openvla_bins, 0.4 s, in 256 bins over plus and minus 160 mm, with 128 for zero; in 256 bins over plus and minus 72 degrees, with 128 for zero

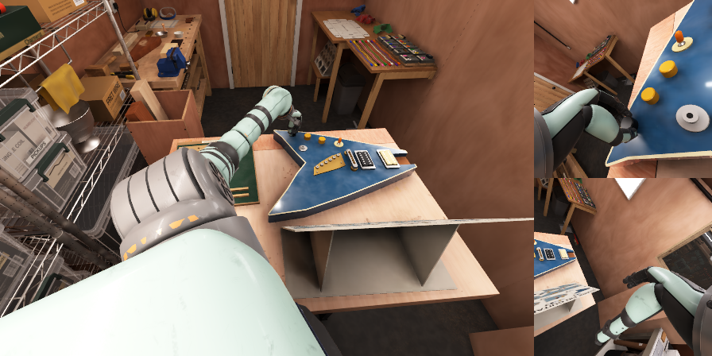R 284 -74 104, 0 66 75, 87 -38 33, 81, tips 13 -10 103, 18 89 104, 3 90 105. L 101 -179 877, 2 65 76, -58 63 -52, 17, tips 13 -24 104, 21 -53 105, 5 -53 105. Base. Head 60 49. Camera 604, 0 -66 -75

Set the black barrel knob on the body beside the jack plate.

128 128 128 128 128 128 255 128 128 128 128 128 128 128 128 128 128 128 128 128 128 128 58 126 142 132 130 119 131 128 122 130 128 128 128 128 128
